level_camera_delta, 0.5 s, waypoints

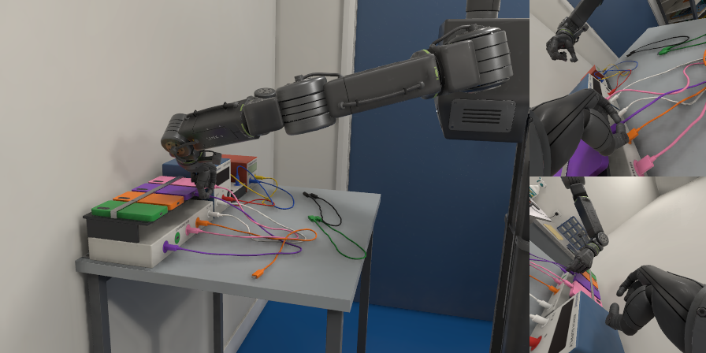R -106 225 1390, -47 77 -43, -38 -61 -69, 7, tips 15 26 90, 15 53 92, 6 36 62, -9 34 55, -18 33 50. L -133 336 1158, 0 99 10, -28 10 -95, 0, tips 16 -31 91, 16 -45 92, 5 -37 55, -8 -36 48, -18 -34 44. Base. Camera 1255, 0 24 97, 100 -1 0

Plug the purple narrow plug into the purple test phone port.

R499500500500500500501t500500500i500501500m500500500r500500500l500500500 L500501498500500500500t499495498i501504497m500500500r500500500l500500500 B500500500
